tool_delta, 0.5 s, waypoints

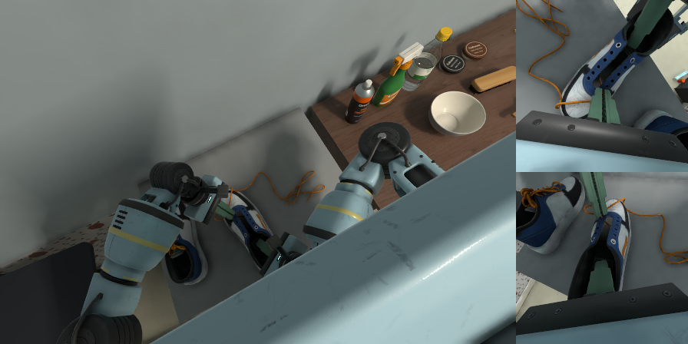R -63 666 35, -58 72 39, 56 0 83, 0. L -155 659 117, 40 89 -22, -38 -6 -92, 3. Base. Camera 744, -11 94 33, 99 11 0

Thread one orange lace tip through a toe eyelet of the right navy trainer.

R500500500 L490500497497508499503 B500500500
